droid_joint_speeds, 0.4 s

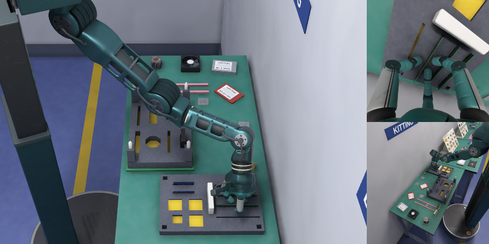R joints 47 47 37 -36 -71 -105, 416 -442 39, 3 5 -100, 41 91 6, 25, tips 0 -24 152, 17 10 153, -16 9 152. Torso joints 731. Base. Camera -128 -1233 1351, 29 64 -71, 92 -40 1

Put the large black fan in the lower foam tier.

[-0.18, -0.35, 1.04, 0.15, -0.44, -0.59, 0.58, 0.000, -0.041, 0.000, 0.045, 0.024, -0.001, -0.045, 0.027, -0.001, 0.000, 0.000, 0.000, 0.000]
